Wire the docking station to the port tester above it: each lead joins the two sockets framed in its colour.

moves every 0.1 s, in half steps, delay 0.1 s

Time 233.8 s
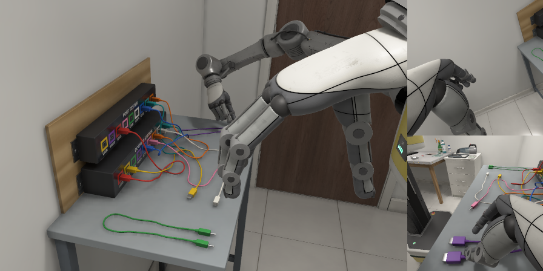C527 R532637547555582484472500404016t515528634i516574636m507547580r489544571e582565555 L524548322500600500600500491104t509510633i525388635m506387635r489387631e609531266

hold
hold
R502502496500496500500
R504506491500490500500
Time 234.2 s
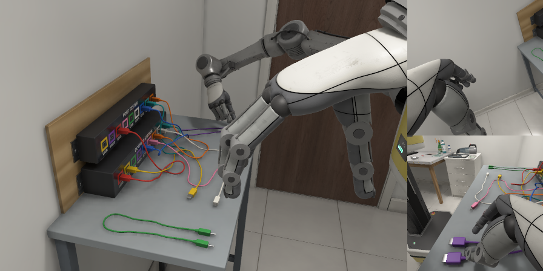C527 R532636547555582484472500404016t515528634i516574636m507547580r489544571e582564555 L524548322500600500600500491104t509510633i525388635m506387635r489387631e609531266

R506510483500480500500
R506512478500472500500
R508518477502472499500
R511520482502476499500
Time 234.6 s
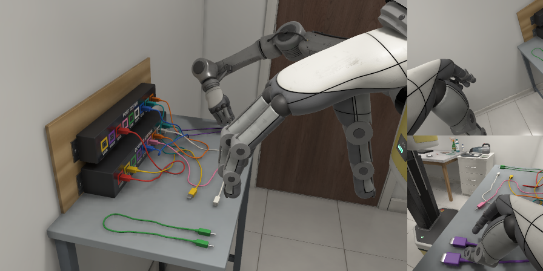C527 R533639544556582492487500401016t515528634i516574636m507547580r489544571e579565553 L524548322500600500600500491104t509510633i525388635m506387635r489387631e609531266

R516520488500486500500
R518516495500494500500
R521508500
R520504498
